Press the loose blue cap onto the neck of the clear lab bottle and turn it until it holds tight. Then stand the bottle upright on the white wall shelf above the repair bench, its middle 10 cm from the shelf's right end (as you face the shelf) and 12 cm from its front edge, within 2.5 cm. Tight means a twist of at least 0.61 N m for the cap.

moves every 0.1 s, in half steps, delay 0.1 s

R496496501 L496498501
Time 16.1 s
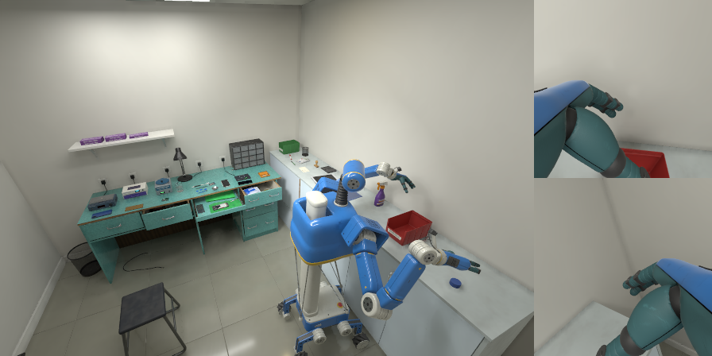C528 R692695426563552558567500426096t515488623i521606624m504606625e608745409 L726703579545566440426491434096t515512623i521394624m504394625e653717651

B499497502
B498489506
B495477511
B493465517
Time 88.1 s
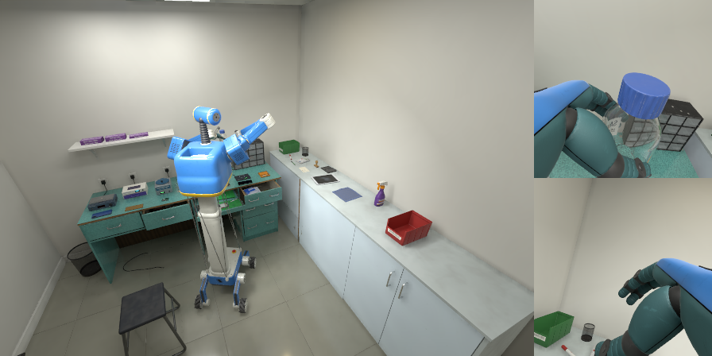C528 R455661788521562576572438531065t515507624i521587626m504586626e493613702 L380671787564557551563500422061t515491624i520416625m504415625e291675743

B507523523
B504513513
hold
hold
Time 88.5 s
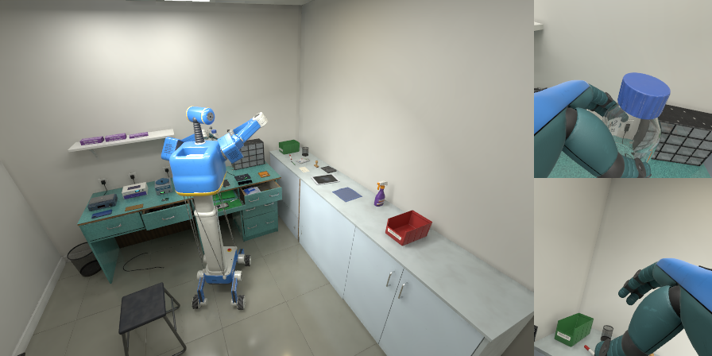C528 R443662794517562577571438534065t515507624i521587626m504586626e484613710 L367671790562557554566500425061t515491624i520416625m504415625e281675742

hold
hold
hold
hold
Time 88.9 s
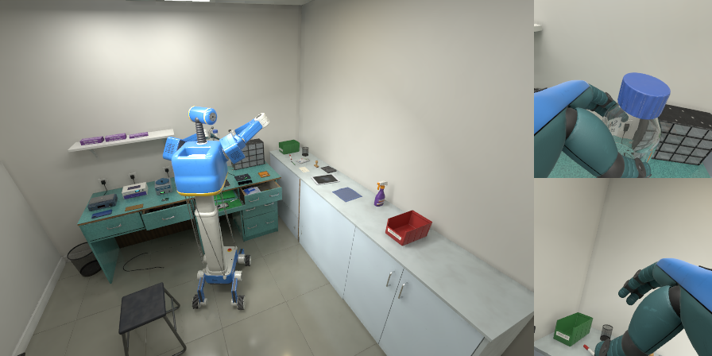C528 R446662793517562577572439534065t515507624i521587626m504586626e484613710 L371670789561558554566501425061t515491624i520416625m504415625e281675742

hold
hold
hold
hold
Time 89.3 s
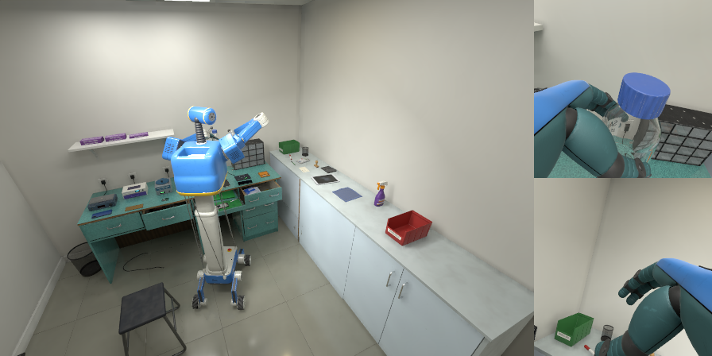C528 R444662793517562577571438534065t515507624i521587626m504586626e484613710 L369671789561557554566500425061t515491624i520416625m504415625e280675742

hold
L489492498500496500500
L469488503500492500500
L437478509500488500500
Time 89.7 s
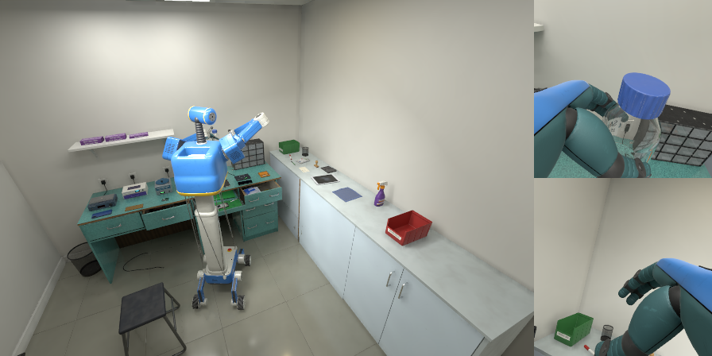C528 R445662793517562577571439534065t515507624i521587626m504586626e484613710 L368670790560557556568500427061t515491624i520416625m504415625e280675741

L409470515500484500500e441482469
L393466517500482500500e431478460
L389464519500482500500e434476457
L393464517500482500500e438478455
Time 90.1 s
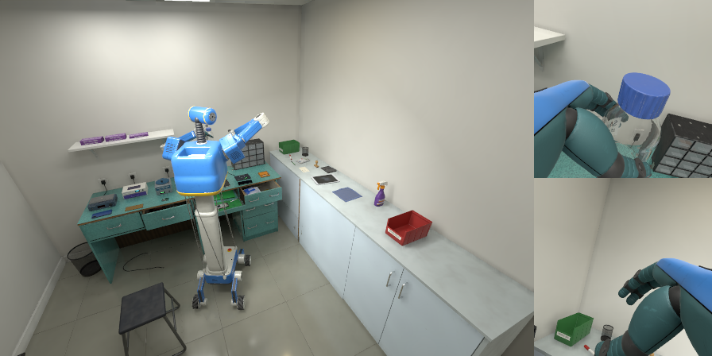C528 R445662793517562577571439534065t515507624i521587626m504586626e484613710 L350665794554558561575500434061t515491624i520416625m504415625e268672735

L394464519500482500500e444478453
L396466518500482500500e447476452
L396466520503480501500e452476452
L396466520503480501500e454476451
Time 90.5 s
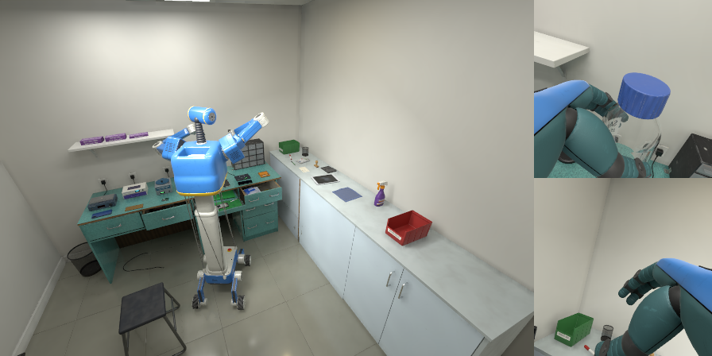C528 R445662793517562577571438534065t515507624i521587626m504586626e484613710 L329659798546558567582500443061t515491624i520416625m504415625e258667725

L396464518501480502500e459478454
L396464518500482500500e463478454
L398464518500482500500e468474456
L398464519500482500500
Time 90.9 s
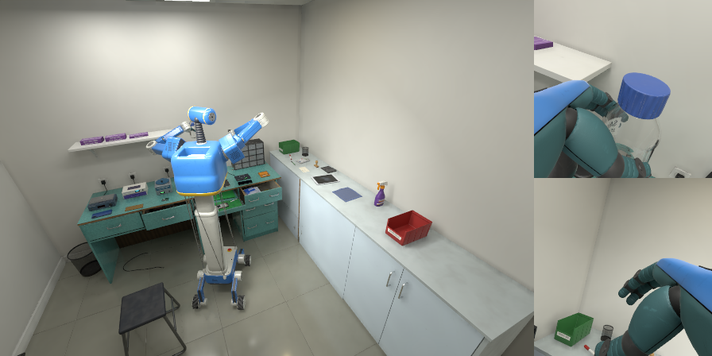C528 R445662793517562577571438534065t515507624i521587626m504586626e484613710 L309653803538558573589500454061t515491624i520416625m504415625e250662716

L396464518500480500500
L396466518500480500500
L398464519502480499500
L398464519503482501500e486478475
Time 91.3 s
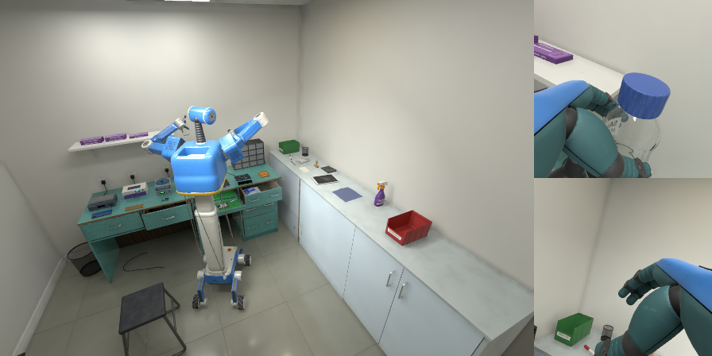C528 R445662793517562577571438534065t515507624i521587626m504586626e484613711 L289647808528558577594500465061t515491624i520416625m504415625e246658710

L400466519501482502500e490478478
L398466519501482502500e492482484
L397466522500480500500e499488496
L399468526500480500500e501490502
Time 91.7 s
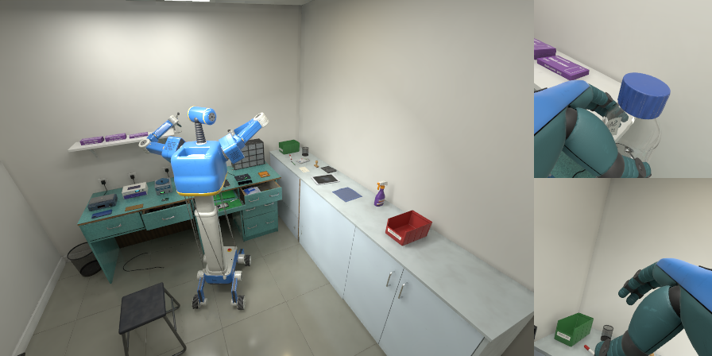C528 R444661793517562577571438534065t515507624i521587626m504586626e484613710 L269642812519557580597500476061t515491624i520416625m504415625e244655706

L401472531500482500500e508490514
L403476537501482502500e510494522
L403482543503482501500e517502532
L408486550503484501500e521498543
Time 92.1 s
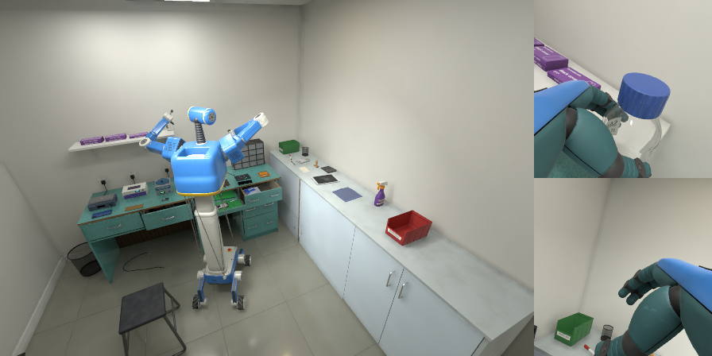C528 R444661793517562577571438534065t515507624i521587626m504586626e484613710 L249638820510558581599501488061t515491624i520416625m504416625e246653709

L413496559
L420502565500496500500
L425516567500498500500
L438524558
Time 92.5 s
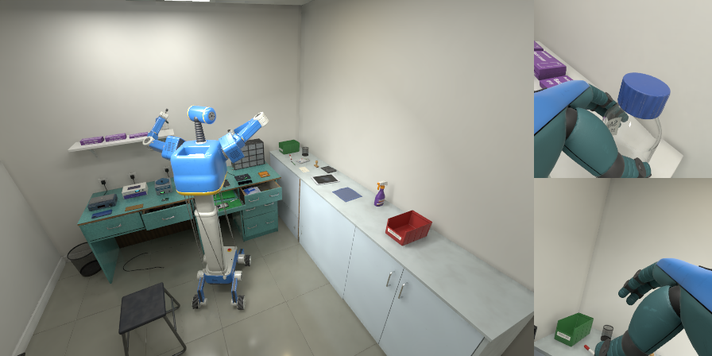C528 R444662793517562577571438534065t515507624i521587626m504586626e484612711 L232639833507558581600500492061t515491624i520416625m504415625e251653718

L458530542
L480526520
L496518506
L502506495
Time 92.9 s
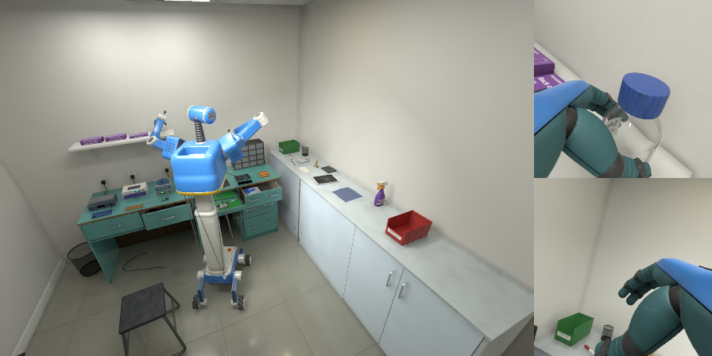C528 R444662793517562577571438534065t515507624i521587626m504586626e484612711 L225645839506558581600500492061t515491624i520416625m504416625e254655722

hold
hold
hold
hold
hold
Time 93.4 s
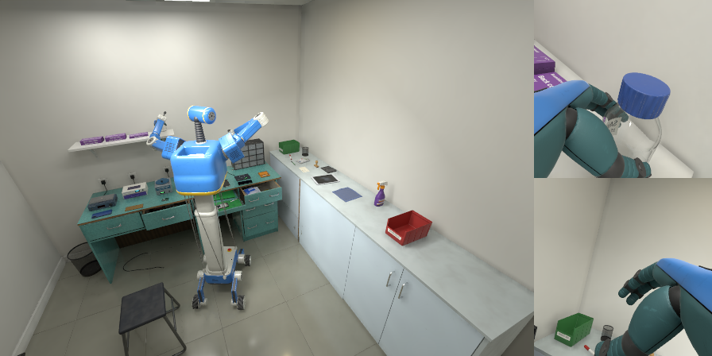C528 R444662793517562577571438534065t515507624i521587626m504586626e484612711 L225646839506557582600500492061t515491624i520416625m504416625e254656722

L505494496
L508492493
L508490493
hold
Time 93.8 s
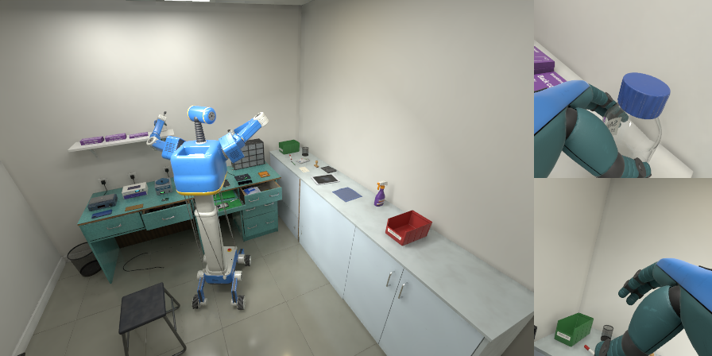C528 R444662793517562577571438534065t515507624i521587626m504586626e484612711 L226646839506557582600500492061t515491624i520416625m504416625e254656722

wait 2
Lt503455488
L503498497
L500500496
L499504496
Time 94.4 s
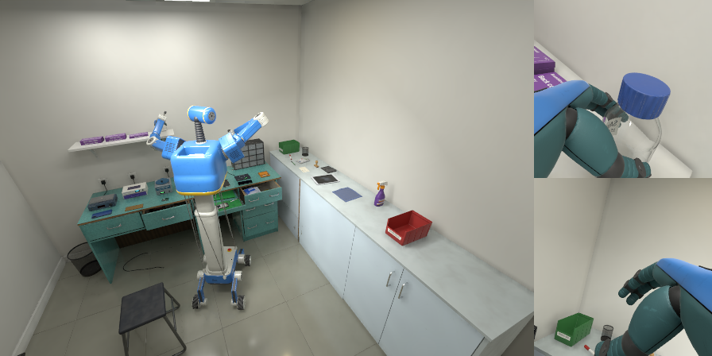C528 R444662793517562577571438534065t515507624i521587626m504586626e484612711 L226646839506557582600500492061t515491624i520416625m504415625e254656722

L496502495
L497504497
L497504497
L499504496
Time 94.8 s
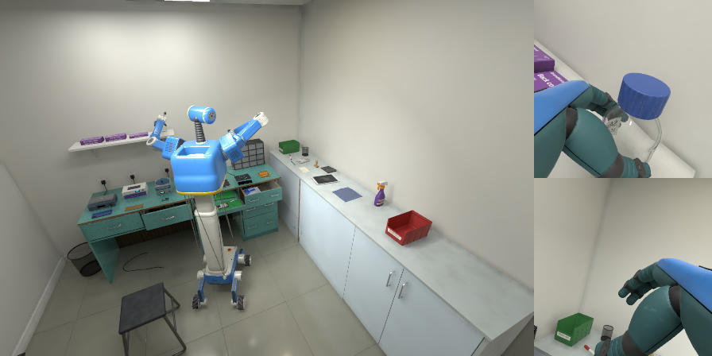C528 R444662793517562577571438534065t515507624i521587626m504586626e484612711 L225648839506557582600500492061t515491624i520416625m504415625e254657722

L499504496
L499504496
L500504496
L502504495
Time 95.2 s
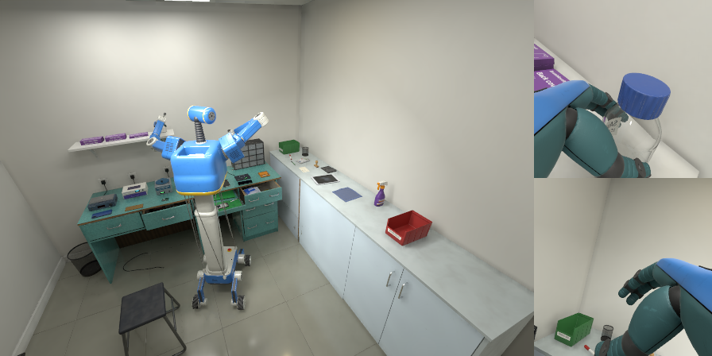C528 R444662793517562577571438534065t515507624i521587626m504586626e484612711 L224650839506557582600500492061t515491624i520416625m504415625e253657721

L504504494
L504504494
L504504494
L503504497
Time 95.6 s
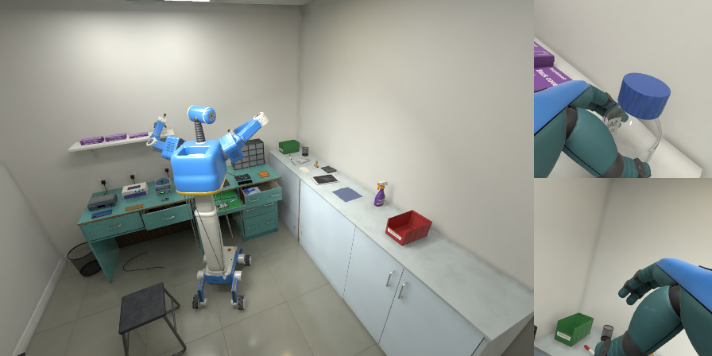C528 R444662793517562577571438534065t515507624i521587626m504586626e484612711 L224651839506557582600500492061t515491624i520416625m504415625e253658721

L503494497
L501494497
hold
hold
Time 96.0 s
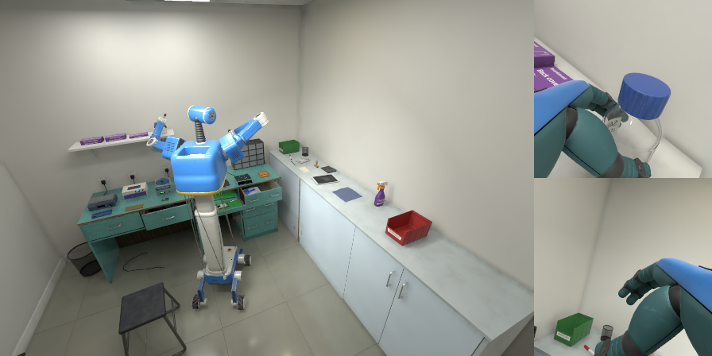C528 R445662793517562577571438534065t515507624i521587626m504586626e484612711 L224651839506557582600500492061t515491624i520416625m505415625e253658721

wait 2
Lt503461491i500526495m500514497
Lt501483498i500511499m500506499
Lt500501500i500499500m500499500
Lt500502500i500497500m500497500
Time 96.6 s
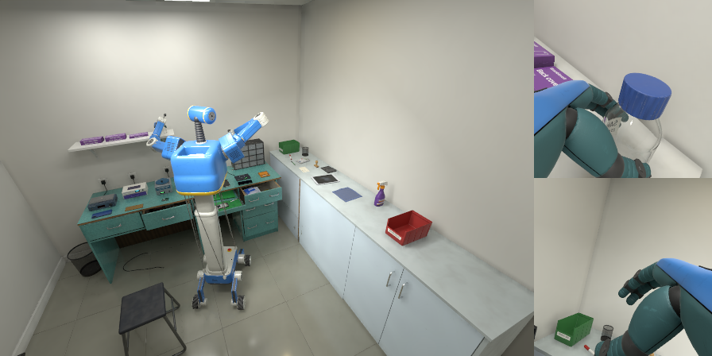C528 R444662793517562577571438534065t515507624i521587626m504586626e484612711 L224651839506557582600500492063t515493624i521415625m504415625e253658721

Lt500504500i500495500m500495500
Lt501513499i500486500m500486500
Lt501519498i500482499m500481500
Lt500513499i500488499m500488500
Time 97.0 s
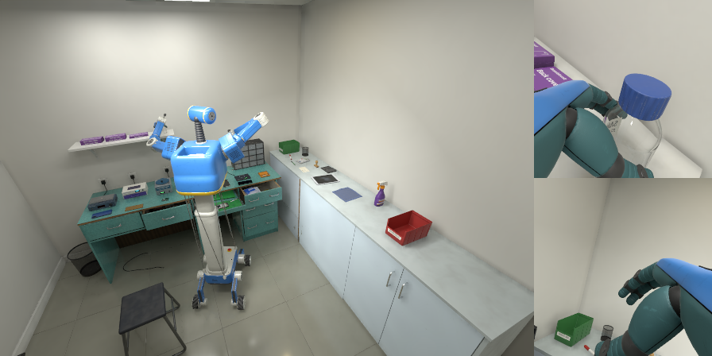C528 R444662793517562577571438534065t515507624i521587626m504586626e484612711 L224651839506557582600500492091t515506624i521400626m504401626e253658721

Lt500505500
Lt500499501
hold
L502494489
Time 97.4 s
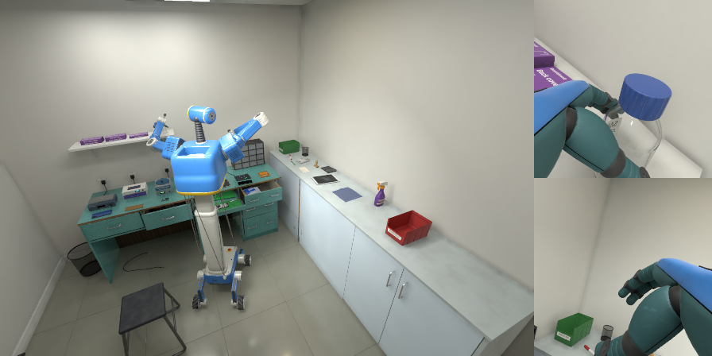C528 R444662793517562577571438534065t515507624i521587626m504586626e484612711 L224651839506557582600500492096t515511623i521396625m504396626e253658721

L502492476
L499488451
L496482427
L499478402
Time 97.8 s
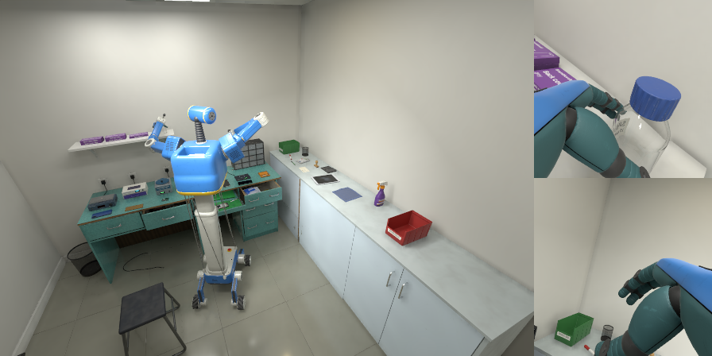C528 R445662793517562577571438534065t515507624i521587626m504586626e484612711 L223650832506557582600500493096t515510624i521396625m504396626e249658714

L504474387
L512472380e455456387
L521472381e464454383
L527474391e476476402
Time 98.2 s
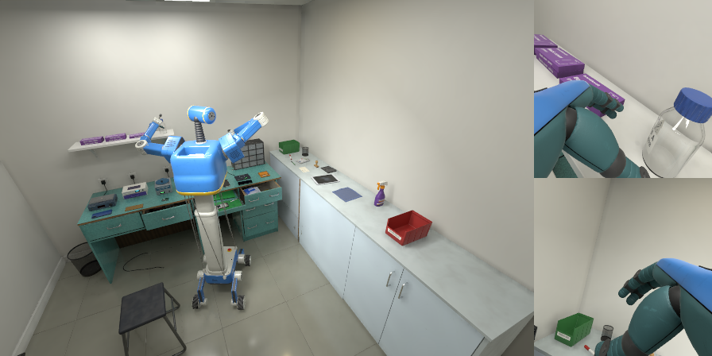C528 R444661793517562577571438534065t515507624i521587626m504586626e484612711 L224645811506557582600501493096t515510624i521396625m504396626e240652693

L530478405e485512433
L522480429e491520454
L514488452
L506496476
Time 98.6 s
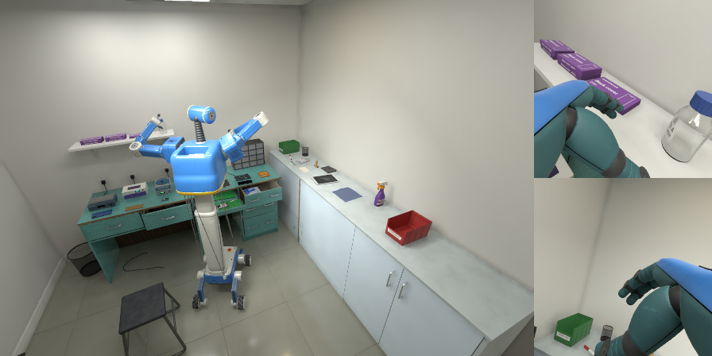C528 R445662793517562577571438534065t515507624i521587626m504586626e484613711 L228643797506557582600501492096t515510624i521396625m504396626e238654682

hold
L500496496
hold
L502496495
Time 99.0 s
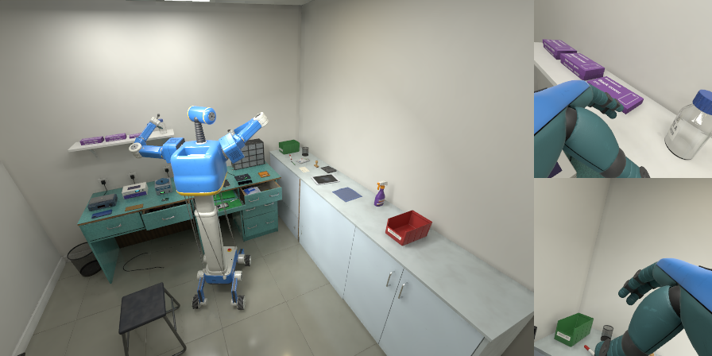C528 R444662793517562577571438534065t515507624i521587626m504586626e484613711 L228642796506557582600500492096t515510624i521396625m504396626e237655682

hold
hold
hold
hold
